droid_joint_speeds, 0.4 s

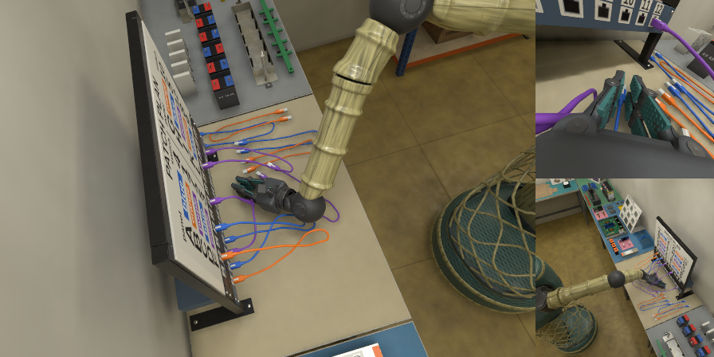R joints 109 24 26 84 47 73 137, 950 -446 853, 54 -76 -36, -82 -58 0, 13. Torso joints 619. Base. Camera 981 39 1757, -11 -46 -88, -89 43 -12

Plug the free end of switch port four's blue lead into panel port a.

[0.08, 0.02, -0.01, 0.14, -0.04, 0.02, 0.02, 1.00, 0.000, 0.000, 0.000, 0.000]
